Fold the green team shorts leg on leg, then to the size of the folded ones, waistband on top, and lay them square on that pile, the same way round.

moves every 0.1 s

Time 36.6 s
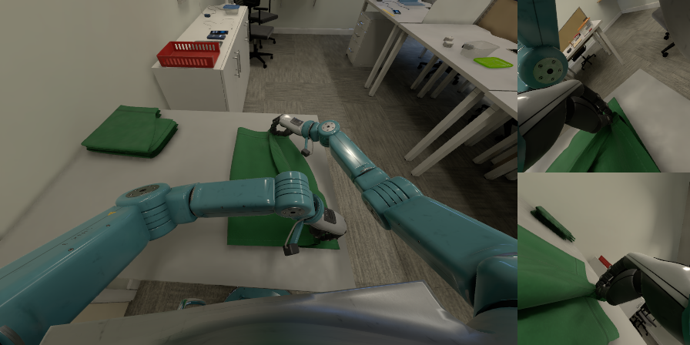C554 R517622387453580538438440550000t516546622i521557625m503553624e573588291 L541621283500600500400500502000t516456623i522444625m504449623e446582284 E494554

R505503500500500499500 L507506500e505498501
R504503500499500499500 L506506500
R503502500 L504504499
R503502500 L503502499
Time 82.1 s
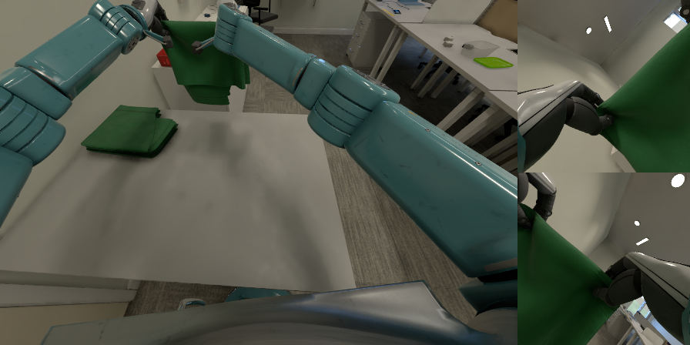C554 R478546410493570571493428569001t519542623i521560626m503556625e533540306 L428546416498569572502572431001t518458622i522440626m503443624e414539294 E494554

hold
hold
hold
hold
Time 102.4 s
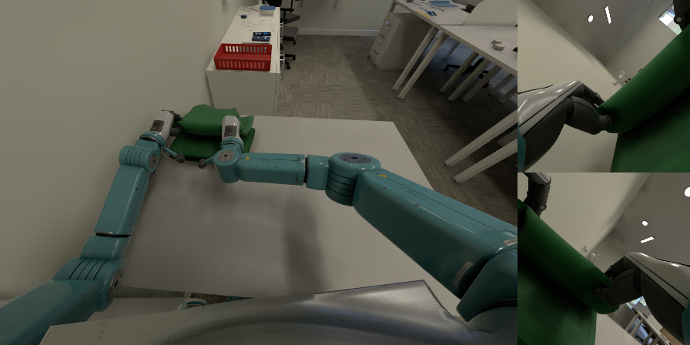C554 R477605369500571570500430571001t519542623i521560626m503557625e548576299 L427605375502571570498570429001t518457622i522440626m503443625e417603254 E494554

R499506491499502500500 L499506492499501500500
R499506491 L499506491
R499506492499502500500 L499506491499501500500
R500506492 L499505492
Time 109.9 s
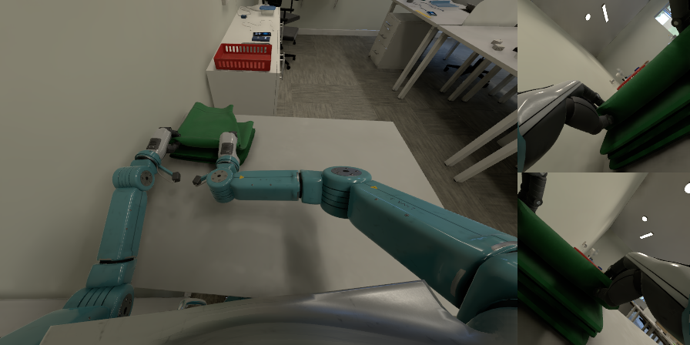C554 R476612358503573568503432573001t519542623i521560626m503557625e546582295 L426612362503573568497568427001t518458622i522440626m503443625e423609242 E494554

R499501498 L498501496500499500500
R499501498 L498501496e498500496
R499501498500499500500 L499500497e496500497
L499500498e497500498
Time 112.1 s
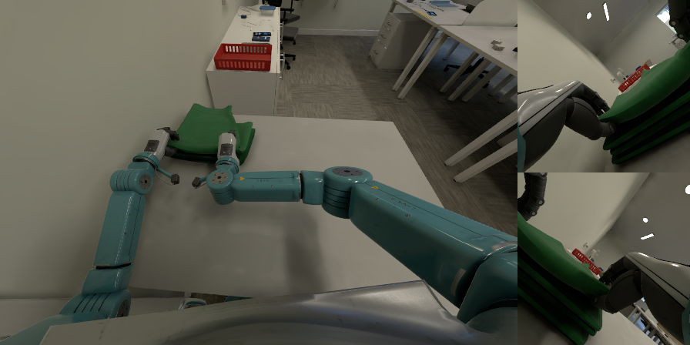C554 R476611356502573568502432573023t514526624i521564625m504565625e546582295 L425611360502573568498568427023t514474625i521435625m504435625e422610240 E494554

R500498497t500496500i500506500m500505500 L500498497t501504500i500494500m500495500
R500497497t501500500i500503500m500502500e501497502 L500498496t501500500i500498500m500498500
R500497496t501497500i500505500m500505500e501497502 L500497496t500503500i500494500m500495500
R500498496t500498500i500502500m500503500 L500498496t500501500i500498500m500498500
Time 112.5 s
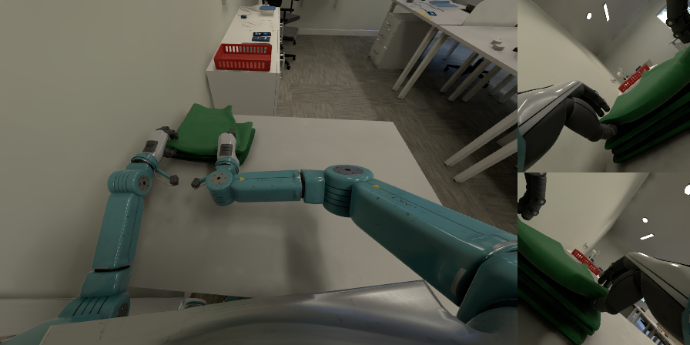C554 R476610355502573568502432573030t515524624i521569625m504569625e547582296 L425610358502573568498568427030t515476625i521431625m504431625e422610239 E494554

R499499495t500495500i500505500m500505500 L500498495t500505500i500495500m500494500
R499498494t500498500i500502500m500502500 L500497494t500502500i500499500m500498500
R499497493t500495500i500506500m500505500 L500497494t500506500i500494500m500494500
R500497493t500498500i500502500m500502500 L500498493t500501500i500498500m500499500
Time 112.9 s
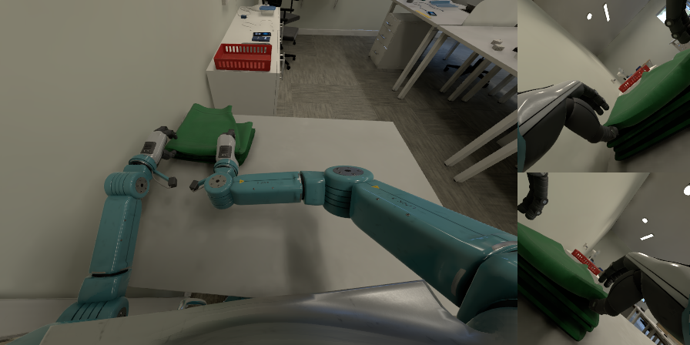C554 R475609352502573568502432573039t515520624i521574625m504574625e547582295 L425609356502573568498568427039t515480625i521426625m504426625e422610237 E494554

R500498493t500494500i500506500m500506500 L500498493t500506500i500494500m500494500
R499498492t500498500i500502500m500502500 L500498492t500501500i500499500m500499500
R499498491t500494500i500506500m500506500 L500498491t500507500i500494500m500494500
R499497491t500498500i500502500m500502500 L500498491t501502500i500499500m500499500
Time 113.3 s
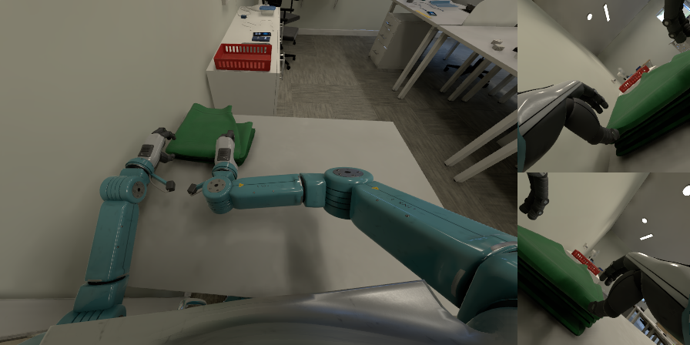C554 R475608349502573568502432573049t515515624i521579625m504579625e547583295 L425609352502573568498568427048t515485625i521422625m504421625e422611233 E494554

R499497491t500494500i500506500m500506500 L500497491t501506500i500494500m500494500
R500498491t501498500i500502500m500502500 L500498491t500501500i500498500m500499500
R499498490t501493500i500506500m500506500 L500497490t500507500i500493500m500494500
R499498491t500498500i500501500m500502500 L500497491t500502500i500498500m500498500
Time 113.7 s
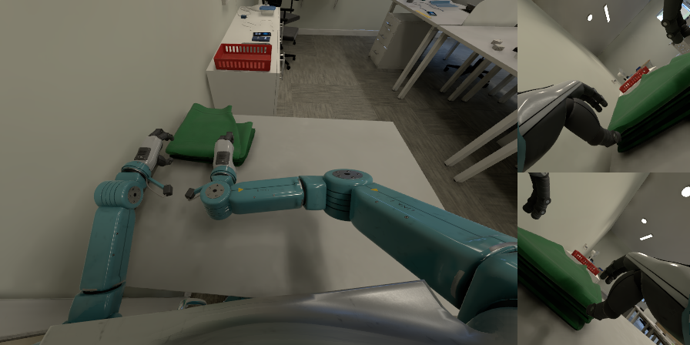C554 R475607345502573568502432573059t515510625i521584625m504584625e547584294 L425607348502573569498569427058t515489625i521416626m504417625e421611230 E494554

R499497492t500493500i500506500m500506500e499498501 L501498492t500507500i500494500m500493500
R500498493t500498500i500502500m500502500 L501498493t500502500i500498500m500497500
R500498494t500494500i500506500m500506500 L500498494t500507500i500493500m500493500
R500498496 L500498496
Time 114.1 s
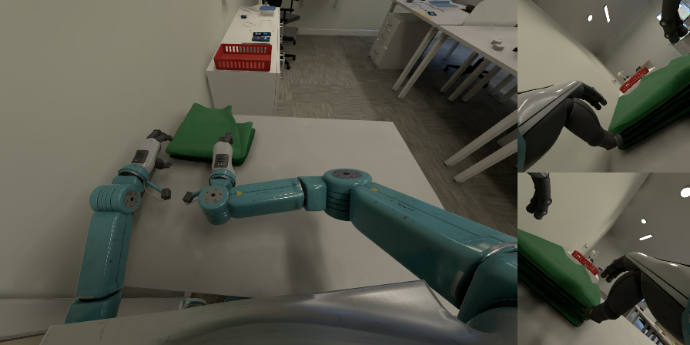C554 R475606342502573568502432573069t515505625i521589625m504589625e547583294 L426606345502573568498568427069t515495625i522411626m504411625e421611227 E494554

R499499498t500496500i500504500
hold
R500500500 L500500500
hold
Rt500499500i500501500m500501500 Lt500501500m500499500
R501499500 L500499500
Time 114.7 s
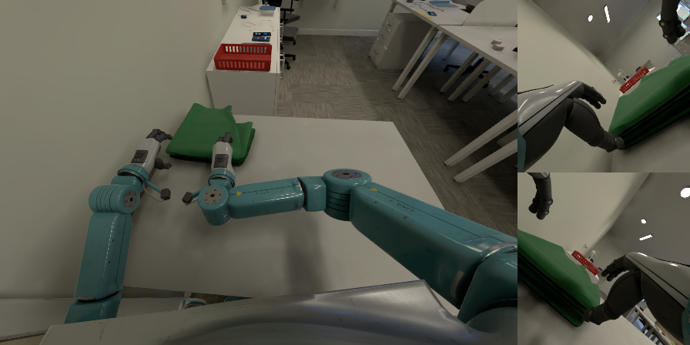C554 R475606342502573568502432573075t515502625i521592625m504591625e546583294 L426606345502573568498568427075t515498625i522409626m504408625e421611227 E494554

R501497499t500497500i500503500m500503500 L501497499t500503500i500497500m500497500
R502495499m500503500 L502495499
R502494499t500497500i500503500m500503500 L503494499t500504500i500496500m500496500
R503493499t500496500i500504500m500504500 L503492499t500504500i500496500m500496500
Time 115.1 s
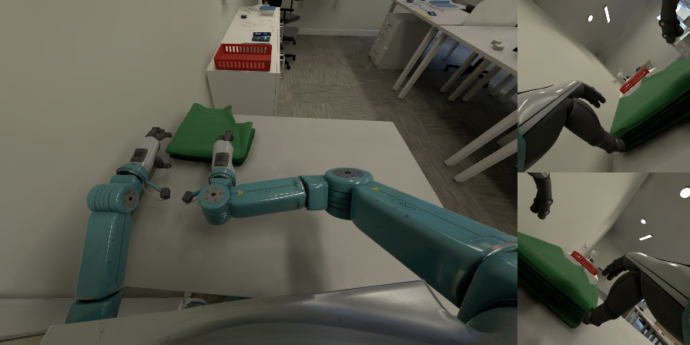C554 R475604341502573568502432573081t515499625i521595625m504595625e547583295 L427604345502573568498568427082t515502625i522405626m504405625e422612227 E494554

R503491499t500497500i500503500 L503491499i499496500m500496500
R503490499t500495500i500504500m500505500 L503491499t500504500i499496500m500496500
R504491499t500497500m500503500 L503491499t500504500i500497500m501496500
R504491499t500495499i500505500m500505500 L503492499t500504499i500496500m501495500
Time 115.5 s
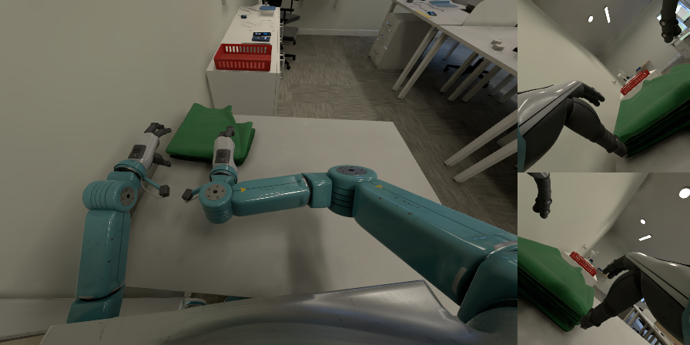C554 R477600341502573568502432573091t515493625i521600625m504600625e549582296 L428600344502573568498568427093t515507624i521399625m504399626e423612228 E494554

R503491499t500498500i500503500 L503491499t500503499
R502492499t500496499i500504499m500505500 L503492499t500504499i500497499m500496500
R502494499t500498500i500501500m500502500 L503493499
R502495499t500497499i500502499m500503500e502496504 L502495499t500503499i500497499m500497500
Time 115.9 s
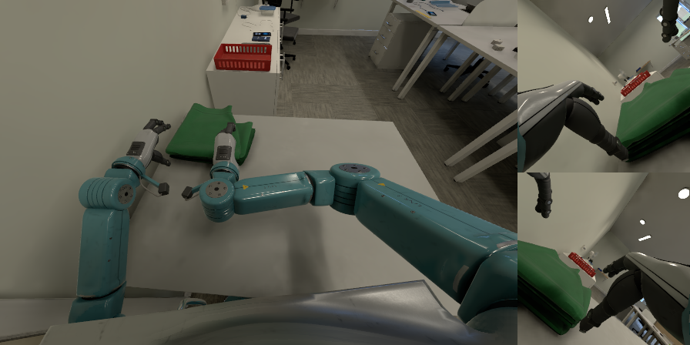C554 R478597340502573568502432573096t515490624i521603625m504604625e550581296 L429597344502573568498568427096t515512623i521396625m504395626e423612230 E494554

R502496499 L502496499
R501498500
hold
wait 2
B499499500
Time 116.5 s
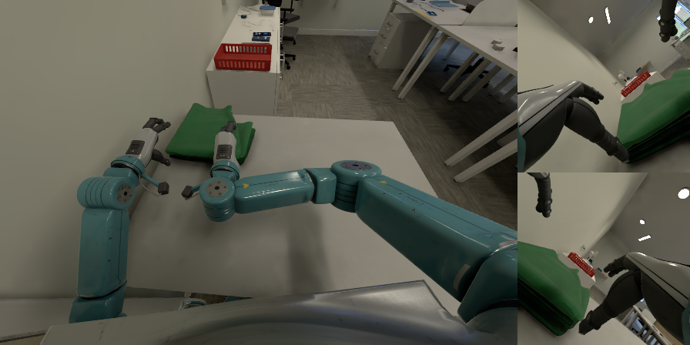C554 R478596340502573568502432573096t515488623i522606624m504606625e550580297 L429596344502573568498568427096t515513623i521394624m504394626e424612230 E494554

B491496500
B477490500
B463484500
B454479500
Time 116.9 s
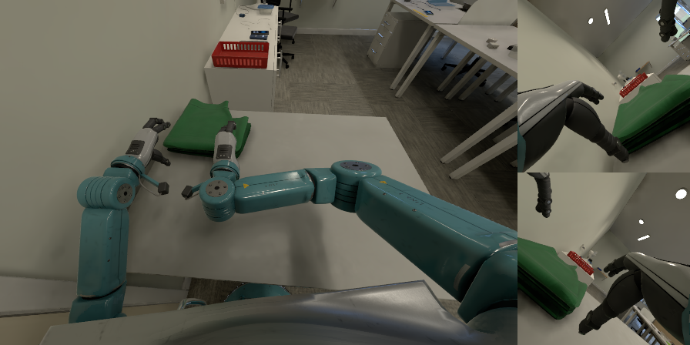C554 R478596340502573568502432573096t515488623i522606624m504606625e549580300 L429596344502573568498568427096t515513623i521394624m504394626e422612232 E494554

B451478500
B454479500
B462483500
B475489500
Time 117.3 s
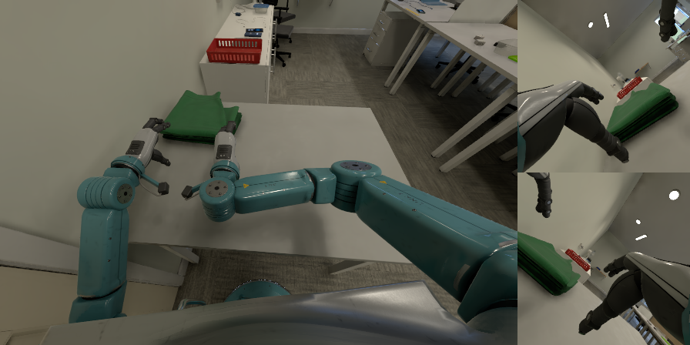C554 R478596340502573569502431573096t515488623i522606624m504606625e549580299 L429596344502573569498569427096t515513623i521394624m504394626e422612232 E494554

L499501502 B490496500
hold
hold
hold
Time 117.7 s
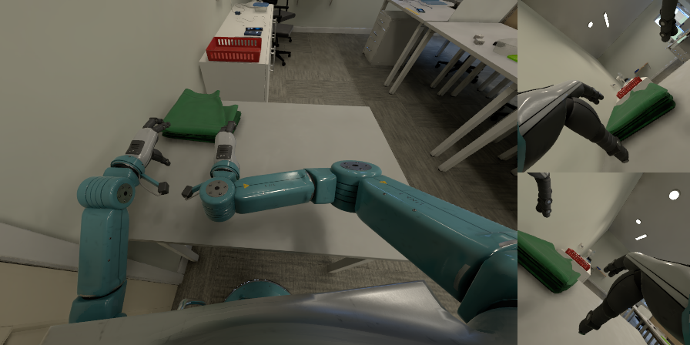C554 R478596340502573568502432573096t515488623i522606624m504606625e550580297 L429596344502573568498568427096t515513623i521394624m504394626e424612230 E494554

hold
hold
hold
hold
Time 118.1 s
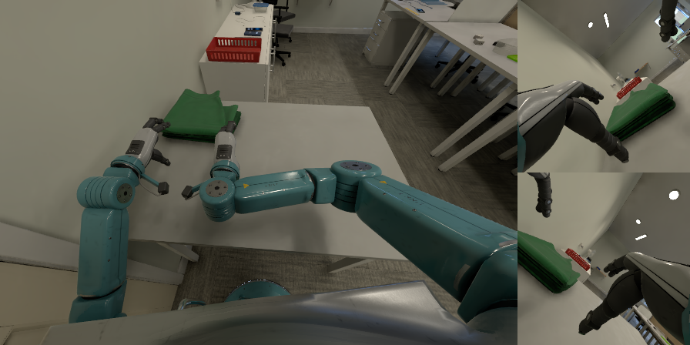C554 R478596340502573568502432573096t515488623i522606624m504606625e550580297 L429596344502573568498568427096t515513623i521394624m504394626e424612230 E494554

hold
hold
hold
hold
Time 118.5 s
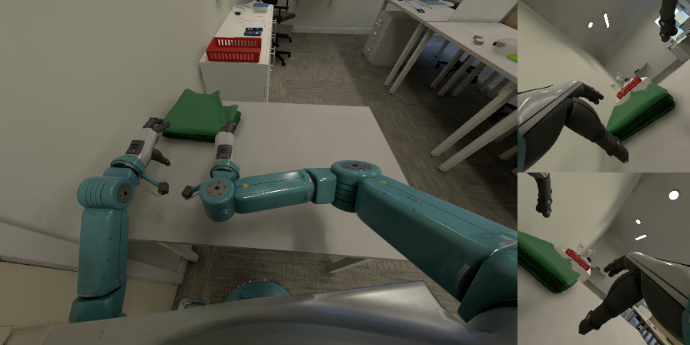C554 R478596340502573568502432573096t515488623i522606624m504606625e550580297 L429596344502573568498568427096t515513623i521394624m504394626e424612230 E494554

hold
hold
hold
hold
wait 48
done
